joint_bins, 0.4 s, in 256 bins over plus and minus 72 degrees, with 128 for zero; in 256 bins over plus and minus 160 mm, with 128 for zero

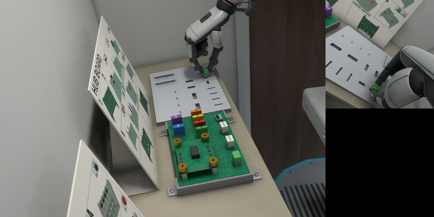R joints 33 -9 131 34 41 -82, 491 -154 35, 3 0 -100, 99 12 3, 0, tips 21 51 176, 23 83 178, 9 62 93, -14 58 82, -30 58 74. Torso joints 393. Camera 528 809 561, 11 -82 -57, -99 -2 -17

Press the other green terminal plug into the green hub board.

128 126 126 124 131 131 0 128 128 128 128 128 128 128 129 126 128 129 127 128 128 127 128
